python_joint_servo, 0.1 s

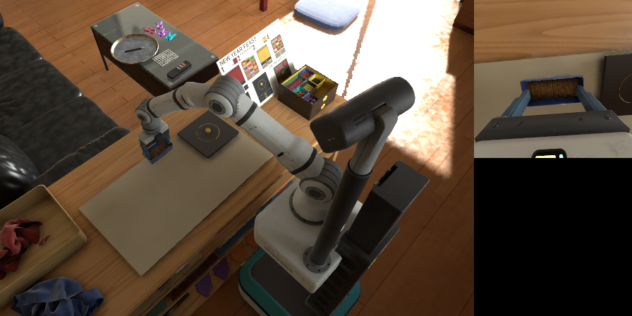R joints -20 51 78 0 50 18, 670 223 101, 1 0 -100, 4 -100 0, 94. Torso joints 494. Base. Camera -212 643 1308, 42 -41 -81, -70 -71 0
arm.servo_j([-0.350, 0.889, 1.359, -0.002, 0.880, 0.310])
arm.gripper.move(0.094)
torso.move(0.494)
base.move(0.000, 0.000, 0.000)

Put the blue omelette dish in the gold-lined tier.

arm.servo_j([-0.306, 0.786, 1.430, 0.003, 0.926, 0.263])
arm.gripper.move(0.099)
